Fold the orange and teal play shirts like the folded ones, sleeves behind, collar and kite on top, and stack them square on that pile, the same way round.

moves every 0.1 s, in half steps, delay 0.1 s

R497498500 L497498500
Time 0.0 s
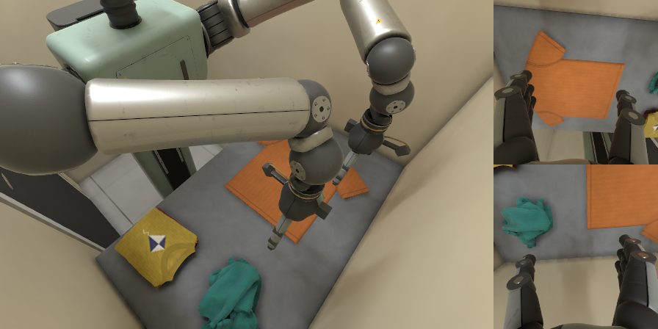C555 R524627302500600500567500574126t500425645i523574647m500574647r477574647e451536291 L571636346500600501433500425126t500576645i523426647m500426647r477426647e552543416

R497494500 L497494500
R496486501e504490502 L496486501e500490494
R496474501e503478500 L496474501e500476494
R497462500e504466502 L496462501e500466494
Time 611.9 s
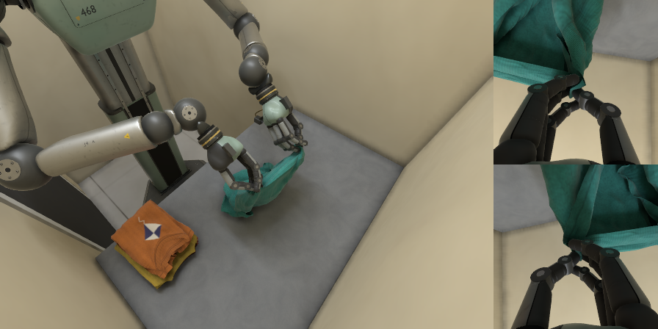C555 R502630325563561452568486572000t500498643i523499644m500513650r477494644e381599322 L534630359553561441568510572000t500504644i523496645m500486649r477504644e498606482

R484498512 L485498511 B509501500
R485500511 L485500511 B508501500
R487498509 L487498512 B507500500
R488498508 L490498509 B506500500
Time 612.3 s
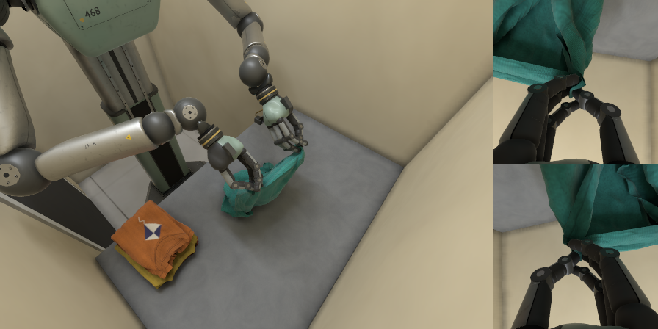C555 R503630325563561452568486572000t500498643i523499644m500513650r477494644e382598318 L534630358553561441568510572000t500504644i523496645m500486649r477504644e502606482

R490498507 L490498507 B505500500
R491498505 L493498504 B503501500
L496498504 B502500500
hold
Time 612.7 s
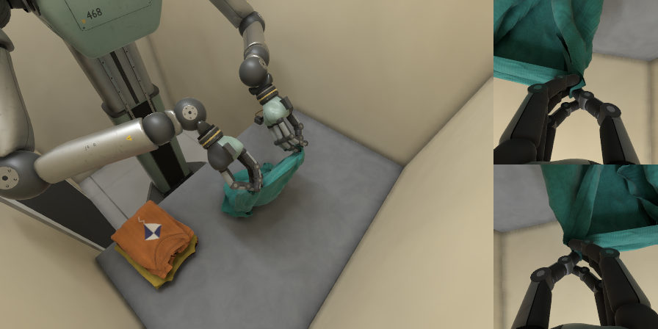C555 R503630325563561452568486572000t500498643i523499644m500513650r477494644e383598316 L534630358553561441568510573000t500504644i523496645m500486649r477504644e503605482

L496498501
hold
hold
hold
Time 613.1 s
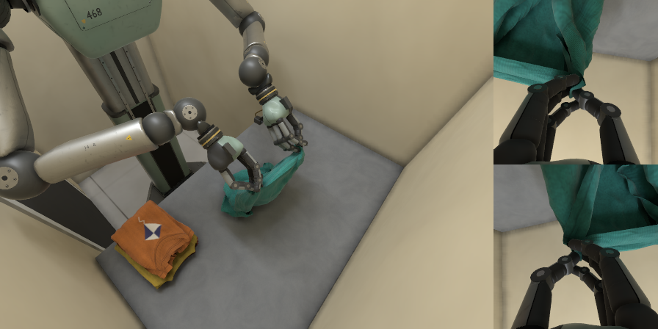C555 R502629325563561452568486572000t500498643i523499644m500513650r477494644e383597316 L534630358553561441568510573000t500504644i523496645m500486649r477504644e503605482

hold
hold
R503508495501500501500 L504508496
R511516488503500503500 L511516488501500501500
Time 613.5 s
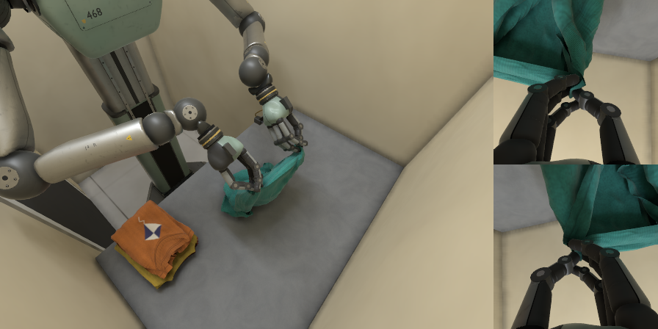C555 R503630325563561452568486572000t500498643i523499644m500513650r477494644e383598316 L534630358553561441568510572000t500504644i523496645m500486649r477504644e503605482

R515522484503500503500 L517522483504500504500
R517524483503498503500 L519524483504500504500
R518528481503498503500 L519526483504500504500
R518528481504500504500 L519526483504500504500
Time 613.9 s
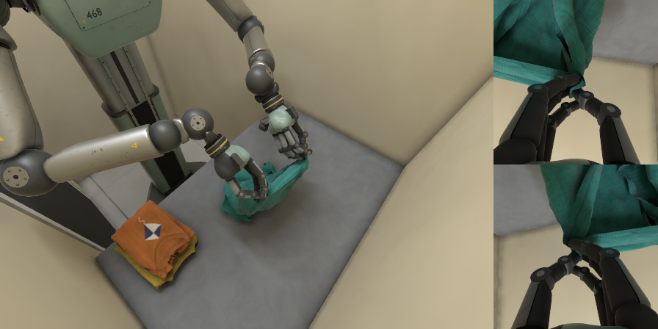C555 R506635321562564454568487572000t500498643i523499644m500513650r477494644e384601320 L538635354551564443568510573000t500504644i523496645m500486649r477504644e502607478

R520530480504500504500 L521530481504502504500
R521532479504500504500 L522532480504502504500
R521534479505498503500 L522534480504500504500
R520536480505498503500 L522536480505500503500
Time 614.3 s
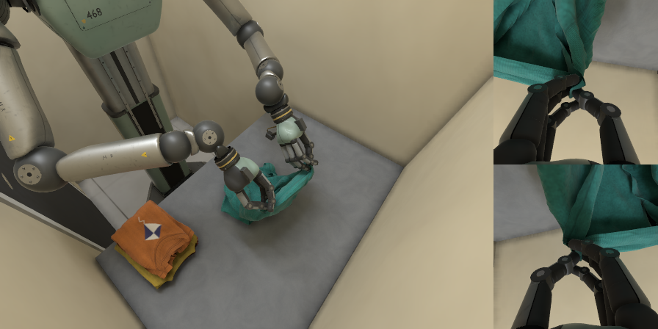C555 R511642317559567456568486572000t500498643i523499644m500513650r477494644e388604323 L543643350548568444568511572000t500504644i523496645m500486649r477504644e502608472

R518538478504500504500 L521536481505500503500
R520538480505500506500 L520538480504502504500
R520540480505498506500 L520538480505502506500
R520540480505498506500 L521540481505500506500
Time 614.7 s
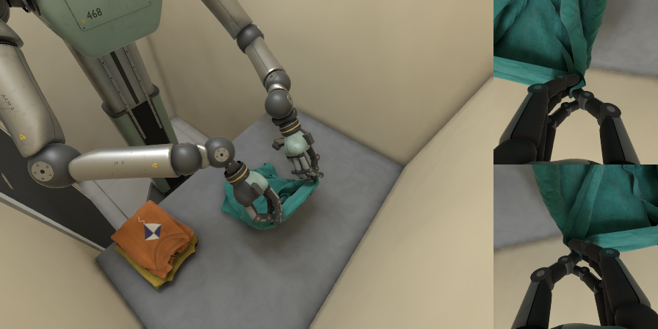C555 R516651312557571459568486572000t500498643i523499644m500513650r477494644e392605327 L548652345546571447569510572000t500504644i523496645m500486649r477504644e502608465

R518540478505500506500 L521540481505500506500
R518540481505498506500 L518540484505502506500
R517540483505498506500 L518538484507502507500
R515538484505500506500 L516538485507500507500
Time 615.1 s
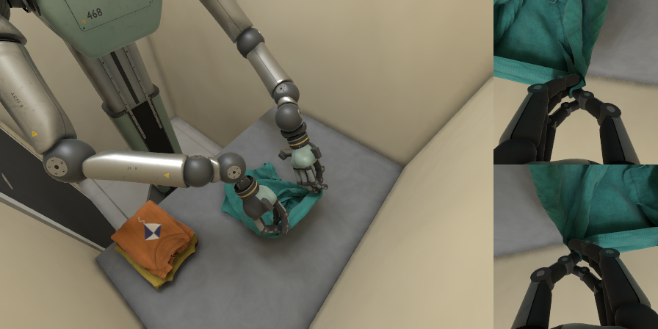C555 R521661308554576463568486572000t500498643i523499644m500513650r477494644e399605330 L552661341542576449569510572000t500504644i523496645m500486649r477504644e502608457

R514538485507500507500 L515538484505500506500
R514538485507498507500 L514540485505500506500
R512538487505498506500 L515536487507500505500
R512536487504500504500 L513536488507500505500
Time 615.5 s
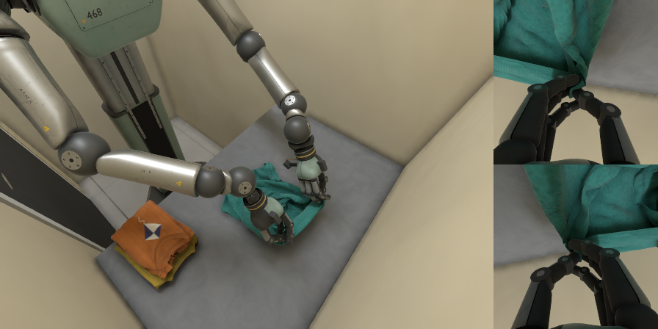C555 R524670304550580467568486572000t500498643i523499644m500513650r477494644e407602333 L556670337537580453568511572000t500503644i523496645m500486649r477504644e502606448

R511532488504500504500 L512534489505502506500
R506530489505498506500 L510530491504500504500
R506528492504498504500 L507526493504500504500
R506524492503500503500 L505524493504500504500
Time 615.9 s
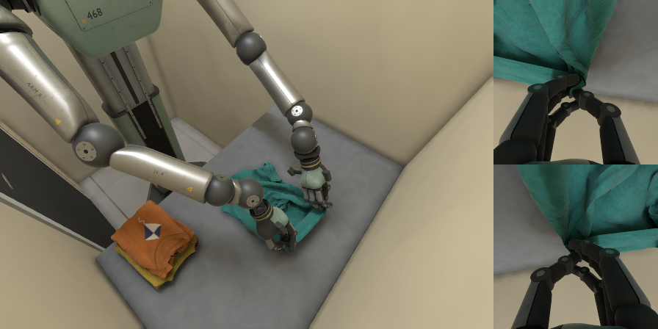C555 R527678302547583471568486572000t500498643i523499644m500513650r477494644e415599336 L559678335534583456568510572000t500503644i523496645m500486649r477504644e502603439

R502512496 L503512497
R497502500501500501500
hold
hold
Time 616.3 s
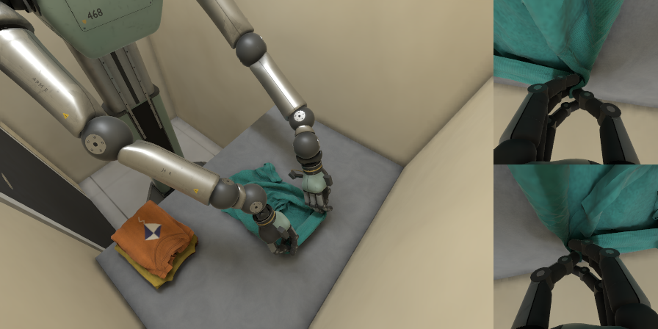C555 R528681301546584472568486572000t500498643i523499644m500513650r477494644e421596338 L559681334533584457568511572000t500503644i523496645m500486649r477504644e502601434

hold
hold
R494496500
hold
hold
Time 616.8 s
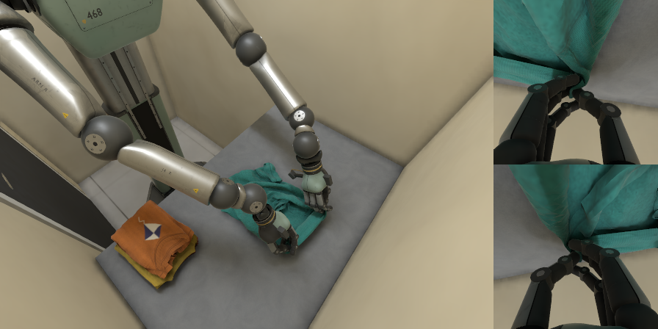C555 R528681301546584472568486572000t500498643i523499644m500513650r477494644e421596338 L559681334533584457568511572000t500503644i523496645m500486649r477504644e502601434

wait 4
R496496501
L499498501
Le516478488
Le528468489
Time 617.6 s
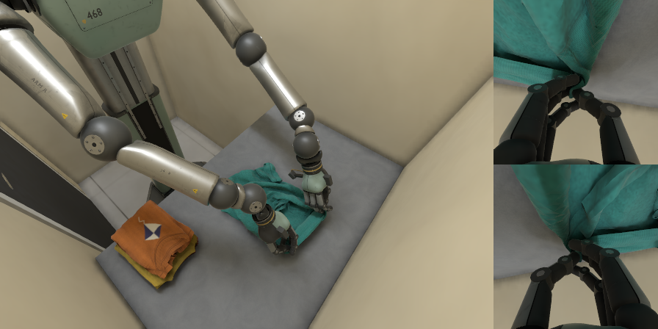C555 R528681301546584472568486572000t500498643i523499644m500513650r477494644e420596338 L559681334533584457568511572000t500503644i523496645m500486649r477504644e502601434

Le528468489
Le522470486
Le519470485
Le517470483
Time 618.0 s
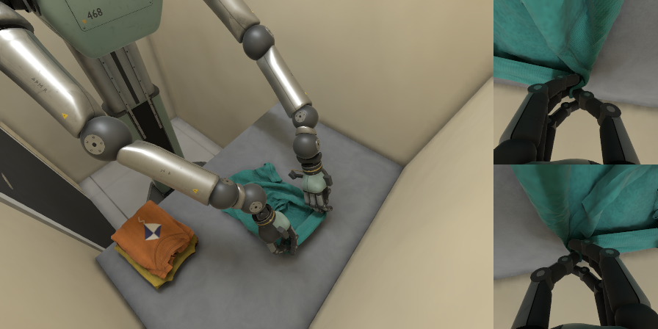C555 R528681301546584472568486572000t500498643i523499644m500513650r477494644e420596338 L560681334533584457568510572000t500503644i523496645m500486649r477504644e507595433

Le515470481
Le514470480
Le511472479
Le508476479
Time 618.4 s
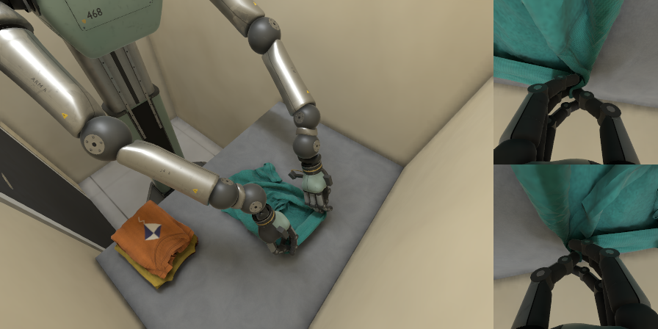C555 R528681301546584472568486572000t500498643i523499644m500513650r477494644e421596338 L560681334533584457568510572000t500503644i523496645m500486649r477504644e511589432

hold
hold
hold
hold
Re510488496
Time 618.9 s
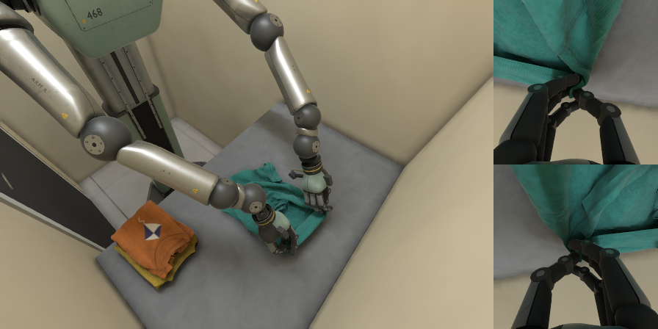C555 R528681301546584472568486572000t500498643i523499644m500513650r477494644e420596338 L560681334533584457568510572000t500503644i523496645m500486649r477504644e513586431

Re515480489
Re518474490
Re520470493
Re522470494
